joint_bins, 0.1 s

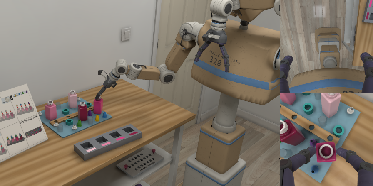R joints 2 19 27 97 15 -79 111, 349 -630 124, 27 -48 -84, -87 -49 0, 38, tips 0 -28 146, 0 27 147. L joints 153 -6 -108 88 -64 64 -80, 283 19 509, 0 0 -100, 0 -100 0, 126, tips 0 75 146, 0 -74 147. Torso joints 684. Base. Camera 1433 673 973, -67 -61 -44, -70 71 7

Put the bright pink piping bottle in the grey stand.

128 128 128 128 128 129 128 77 128 128 128 128 128 128 128 128 128 128 128 128 128 255 128 128 128 128 128 128 128 128 128 128
